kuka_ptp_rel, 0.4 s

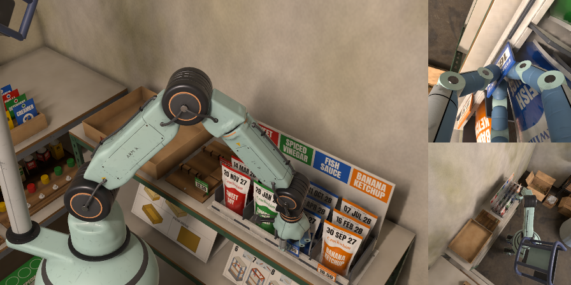R joints 76 34 105 26 36 -77, 143 -494 69, 16 -5 -99, 93 -34 17, 7, tips 0 -7 146, 11 7 147, -12 7 147. Torso joints 284. Base. Camera -719 -572 1146, 72 26 -64, 33 -94 -1

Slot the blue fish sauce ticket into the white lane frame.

PTP_REL {A1 -0.28, A2 1.21, A3 -0.48, A4 0.04, A5 -0.27, A6 0.12}
GRIP(0.0)
